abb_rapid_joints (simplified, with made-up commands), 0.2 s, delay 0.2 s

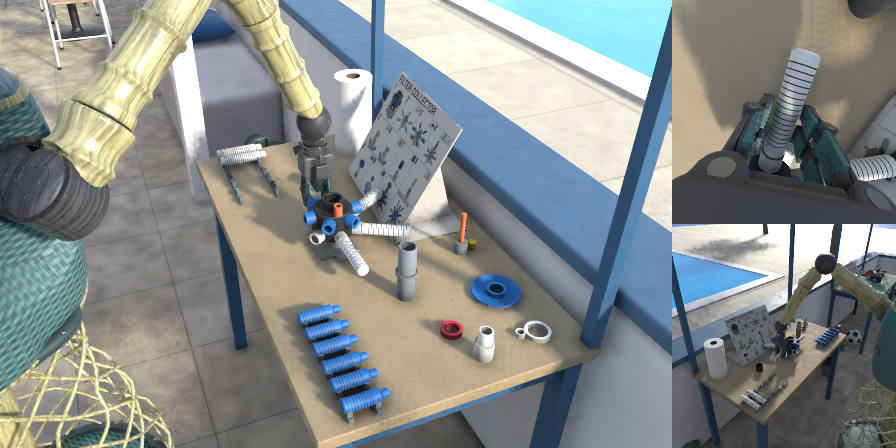R joints 129 1 -7 104 12 -25 111, 732 -289 866, 0 0 -100, 80 -60 0, 37. Torso joints 672. Base. Camera -446 -1095 1775, 69 44 -57, 53 -85 -2
MoveAbsJ [128.5,0.7,-6.9,103.7,11.8,-25.4,111.4], v10, fine, tool0;
g_MoveTo 37.1;
Set_torso [672.5];
Set_base [0.0,0.0,0.0];

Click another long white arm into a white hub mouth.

MoveAbsJ [132.1,-0.2,-6.2,104.0,10.0,-28.6,111.1], v150, fine, tool0;
